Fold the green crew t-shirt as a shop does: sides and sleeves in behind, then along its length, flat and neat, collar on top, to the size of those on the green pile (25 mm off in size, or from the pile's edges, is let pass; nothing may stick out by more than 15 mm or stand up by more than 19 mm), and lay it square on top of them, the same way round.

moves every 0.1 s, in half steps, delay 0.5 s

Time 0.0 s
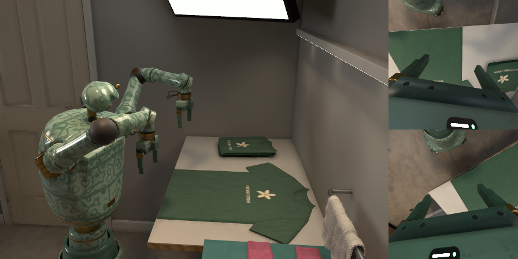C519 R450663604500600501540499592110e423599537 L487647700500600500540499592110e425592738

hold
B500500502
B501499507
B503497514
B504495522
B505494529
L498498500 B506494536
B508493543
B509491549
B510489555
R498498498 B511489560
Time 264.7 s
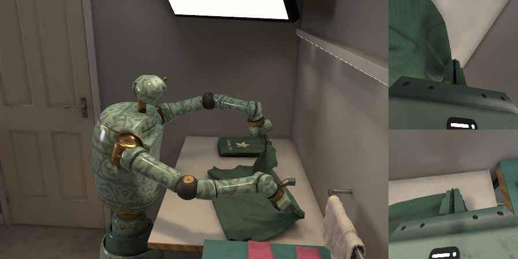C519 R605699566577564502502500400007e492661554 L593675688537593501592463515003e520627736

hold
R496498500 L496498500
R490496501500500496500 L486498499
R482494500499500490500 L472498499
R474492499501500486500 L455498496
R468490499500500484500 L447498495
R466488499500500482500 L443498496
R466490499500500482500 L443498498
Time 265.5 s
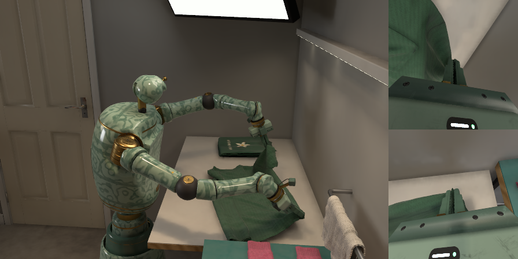C519 R605699566577564502502500400007e491662553 L592675688537593501592463515003e520627737

R468492501502500482500 L443502498
R470494501500500484500 L443506496500500500500
R472498501501500486500 L445512497500500498500
R474500501501500488500 L445516497
R476502500501500488500 L445518497500500498500
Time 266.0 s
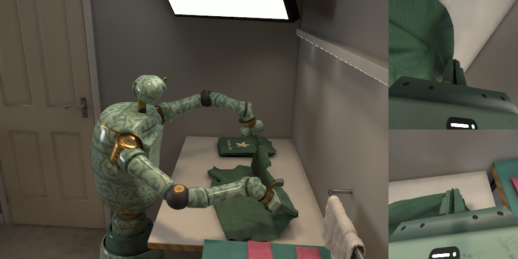C519 R597696566586552501502500400007e481667543 L579675686538593501591462515003e516624744

R476502498501500488500 L447518497
R476504500501500488500 L449520497500500498500
R476504500499500488500 L451524497500500496500
R476508500499500490500 L454532499500500496500
R478510500501500490500 L458538500500500496500
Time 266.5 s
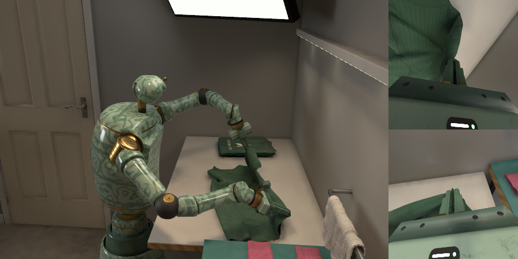C519 R590696566591540502502500400007e472673539 L565678685540592501591461515003e513624750

R478510500501500490500 L462540498500500496500e500508504
R480510500499500492500 L464538498500500496500
R482508498499500494500 L470530497
R486504499499500494500 L478522498502500498500
L486512499
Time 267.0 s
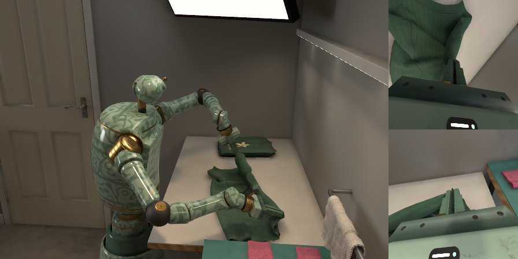C519 R584698566595531502502500400007e464679537 L552686685543590501589458516003e512626754

hold
hold
hold
hold
hold
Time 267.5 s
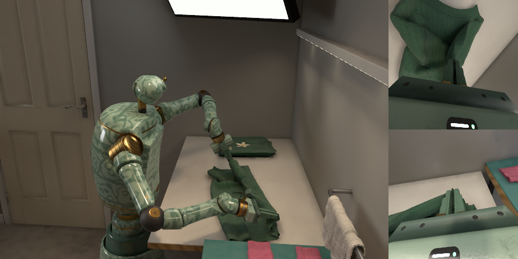C519 R580700566597526502502500400007e460683537 L546694684545589501588455515003e513628753

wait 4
L494506501
L488514499498500502500
L482522498498500504500
L480528496500500504500
L478530496500500504500
L476528496501500506500
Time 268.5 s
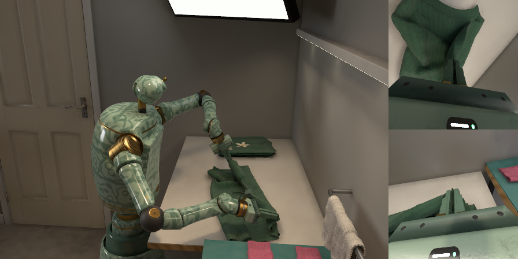C519 R580700566597526502502500400007e460683537 L545694684545589501588455515003e513628753

L478530496501500506500
L480532496499500508500
L481532496499500508500
L483530496499500508500
L485524495
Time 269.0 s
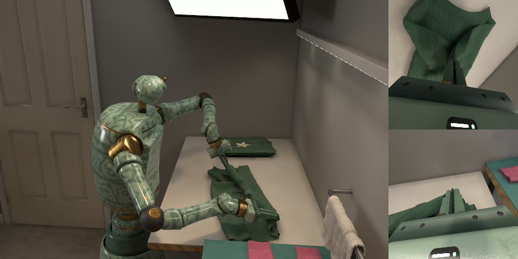C519 R580700566597526502502500400007e460683537 L540701683541591501590459516003e514631752

L490518497500500504500
L494510499
hold
hold
hold
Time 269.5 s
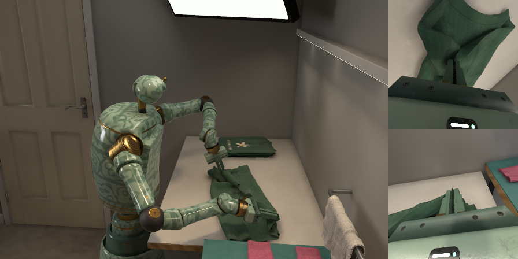C519 R580700566597526502502500400007e460683537 L536710682535594501592465516003e516636750

hold
L500498500500500500512
L498496500
L498494500
L496494500
L490488497500500504500
L481480494501500508500
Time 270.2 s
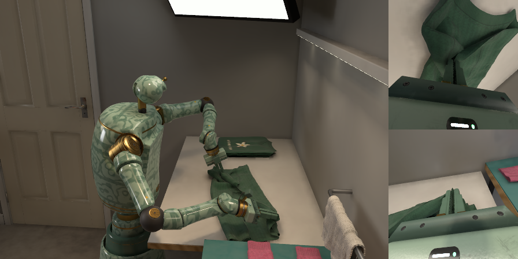C519 R580700566597526502502500400007e460683537 L535711682534594501593466516003e516636749

L473474493499500510500
L467472495499500512500
L464464502500500516500
L461456512500500518500
L467448535500500518500
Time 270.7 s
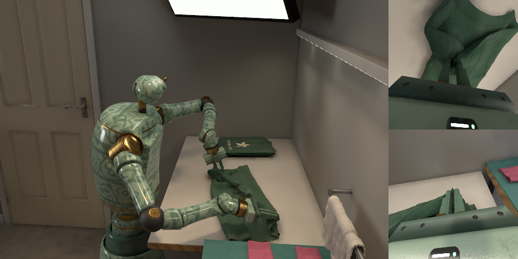C519 R580700566597526502502500400007e460683537 L534709681532595501593468516015e516635749

L476444559502500516500
L485450574502500516500
L491462575499500514500
L495480551
L498492520500500504500
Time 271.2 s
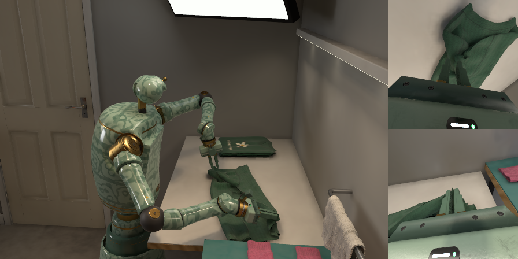C519 R580700565597526502502500400007e460683537 L524698684518598500597482516015e512627754

hold
hold
hold
L502514496502502502500
L503530490500506504504
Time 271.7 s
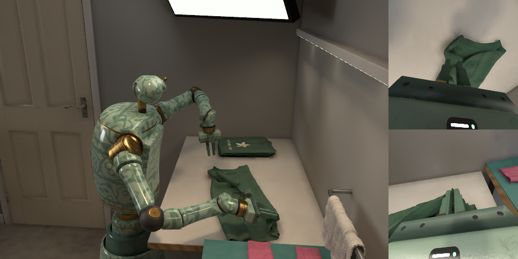C519 R580700566597526502502500400007e460683537 L522690698509600499598491515015e501625767

L506546483501510506500
L506552483501512506500
L506556481501514508500
L506558481499514508500
L505558485499510506500
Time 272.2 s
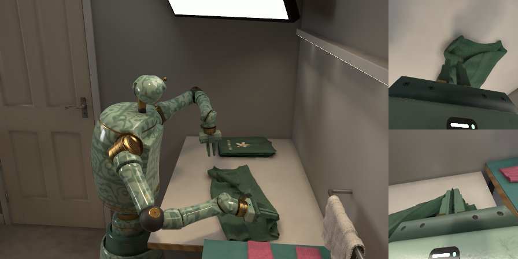C519 R580700566597526501502500400007e460683537 L522693696507600500599493513019e503627766

L501556494500504502503
L500546498
L500534498
L500518500
hold
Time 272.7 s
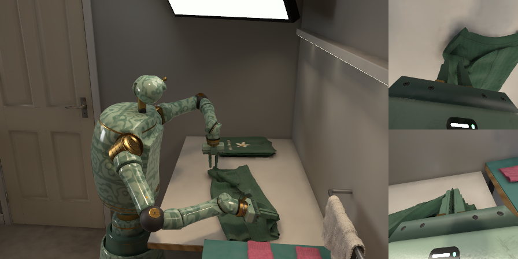C519 R580700566597526501502500400007e460683537 L524708692500600500600500502019e510635760

hold
hold
L498506500
L498512500
L500510500
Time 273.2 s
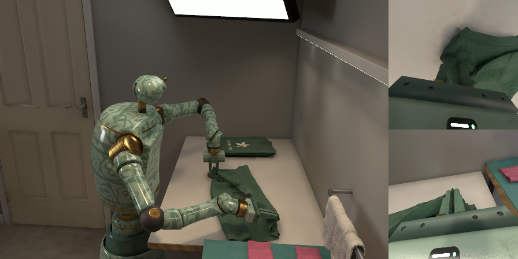C519 R580700566597526502502500400007e460683537 L525716692500600501600500502022e511640759

L500504500
hold
hold
hold
hold
L498504500
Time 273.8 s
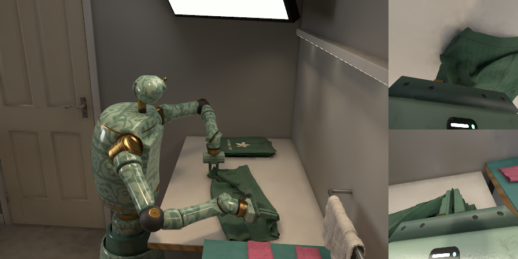C519 R580700566597526502502500400007e460683537 L524718692500600500600500502022e511641759

L498506500
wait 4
L497504506
L493504513
L490504521
L488504525500500500497
L489504527500500500490
L489504527
